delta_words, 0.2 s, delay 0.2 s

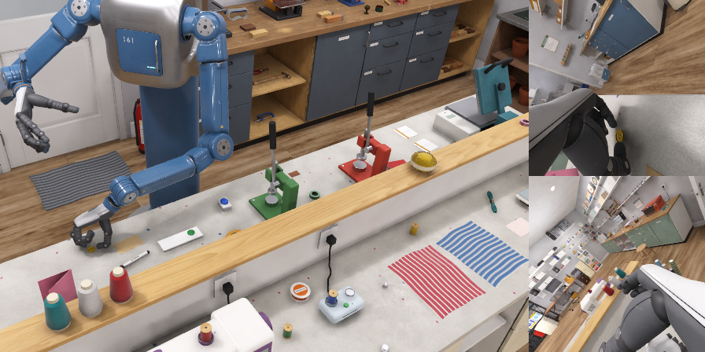R -601 967 1458, 93 26 -27, -32 17 -93, 136, tips 21 -16 175, 30 148 177, 6 149 178, -18 150 173, -40 147 146. L -551 1478 1403, -2 91 -41, 100 -1 -6, 19, tips 24 -38 155, 24 -95 156, 9 -62 106, -14 -57 94, -30 -55 84. Camera 1486, 4 61 79, 100 -7 0

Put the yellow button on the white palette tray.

R right 0 tipaway 0t500500500 L left 3 down 7 near 5 tipaway 0t500500500i500501500m500500500r500500500l500500500
